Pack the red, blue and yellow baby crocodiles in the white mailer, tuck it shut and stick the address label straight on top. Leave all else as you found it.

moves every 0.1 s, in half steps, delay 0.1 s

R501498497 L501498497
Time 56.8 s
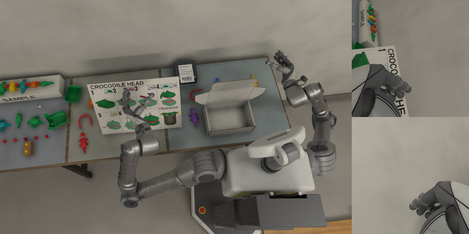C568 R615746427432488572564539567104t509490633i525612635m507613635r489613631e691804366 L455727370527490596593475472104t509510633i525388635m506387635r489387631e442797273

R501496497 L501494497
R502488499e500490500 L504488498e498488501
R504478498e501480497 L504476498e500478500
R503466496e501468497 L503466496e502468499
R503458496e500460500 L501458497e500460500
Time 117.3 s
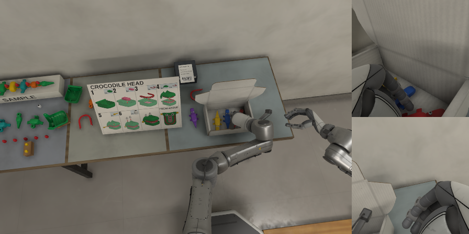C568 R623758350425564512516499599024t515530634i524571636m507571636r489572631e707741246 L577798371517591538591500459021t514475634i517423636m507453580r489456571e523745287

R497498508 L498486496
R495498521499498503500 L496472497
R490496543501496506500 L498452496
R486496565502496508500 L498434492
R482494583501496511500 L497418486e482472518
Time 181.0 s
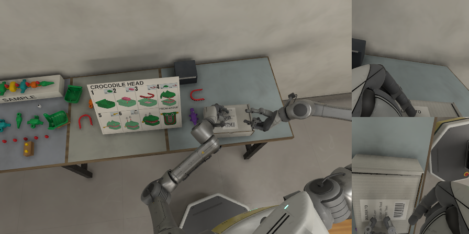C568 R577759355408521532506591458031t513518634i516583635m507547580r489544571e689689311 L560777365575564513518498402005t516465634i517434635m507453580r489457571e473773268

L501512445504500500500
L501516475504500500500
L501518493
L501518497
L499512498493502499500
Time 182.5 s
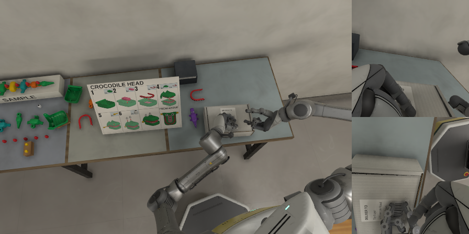C568 R577759355408521532506591458031t513518634i516583635m507547580r489544571e689689311 L567782357576564513518499402004t516464634i517435635m507453580r489457571e479779261

L487484497498500501500
L452482493507500501500
L421492491512500501500
L436508492509500500500
L471520497
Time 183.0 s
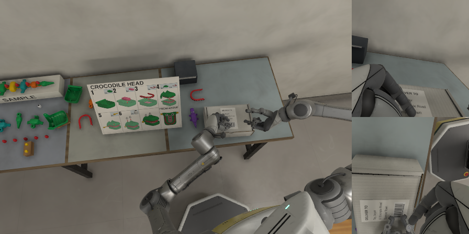C568 R577759355408521532506591458031t513518634i516583635m507547580r489544571e689689311 L556780356575564515518501402005t516464634i517434635m507453580r489457571e471778259

L496516500493500499500
L501506502487500500500
L500504500487500502500
L499504498494500501500
hold
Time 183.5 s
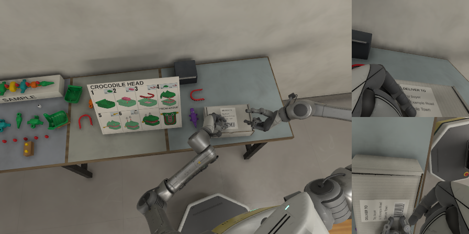C568 R578759355408521532506591458031t513518634i516583635m507547580r489544571e689689311 L555782356576565511518496402004t516464634i517435635m507453580r489457571e468777259

hold
R510494497t500498500i500502500 L500492496t500502500i499496500
R523490497t499495500i500505500 L497476495t499506500i498491500e491488513
R547484496t499492500i500508500 L480452488500498500500t498509500i498488500e477484512
R567476495t499492500i500508500 L458440479502496499500t498510500i499489500e462484501
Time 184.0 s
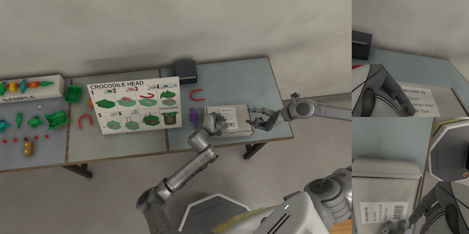C568 R581758355408521532506591458036t513515634i516587635m507547580r489544571e690687309 L554779356575565511518495402011t516468634i516430635m507453580r489457571e467776260

R585470495 L429446466502494499500t498511500i500491500
R592468496 L407458458503494501500t498511500i500491500
R589470498 L397466451503492501500i501493500
R579474496 L395468452503492501500t499505500
R557482498 L396470454503492501500i500498500e423476436
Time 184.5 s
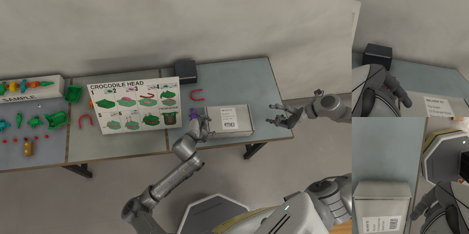C568 R603751355408521532506590458046t512508634i516593635m507547580r489544571e694670294 L533767346574565517525497403033t513483634i516415635m507453580r489457571e453773252

R535488498 L397468456503492501500e422468434
R514494497 L402470458502492499500e428468433
L413474461502494499500
R499498498 L435480470503496501500
L461486480
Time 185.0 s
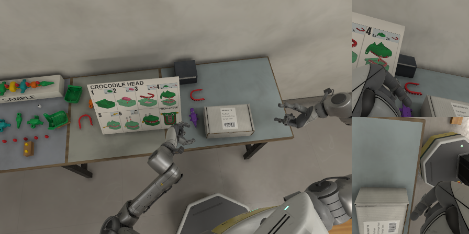C568 R610749355408521532506591458046t512508634i516593635m507547580r489544571e693662290 L509760336573564524531500405035t513485634i516414635m507453580r489457571e435766235

L481494489
hold
hold
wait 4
R500500496
hold
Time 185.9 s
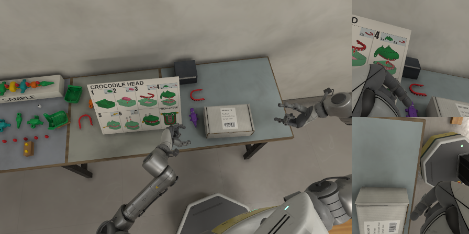C568 R610749355408521532506591458046t512508634i516593635m507547580r489544571e693663290 L506759334572565524532500405035t513485634i516414635m507453580r489457571e431764230

R498498496
hold
hold
hold
hold
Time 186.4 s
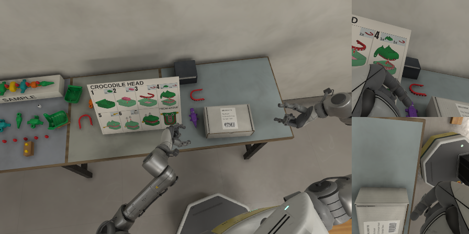C568 R610749355408521532506591458046t512508634i516593635m507547580r489544571e693663290 L506759334572565524532500405035t513485634i516414635m507453580r489457571e431764230

hold
hold
hold
hold
hold
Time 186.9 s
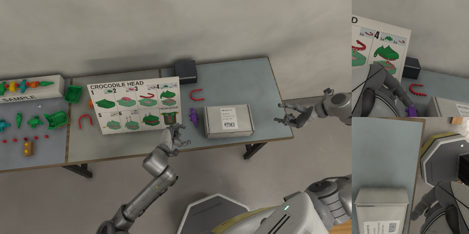C568 R610749355408521532506591458046t512508634i516593635m507547580r489544571e693663290 L506759334572565524532500405035t513485634i516414635m507453580r489457571e431764230

done
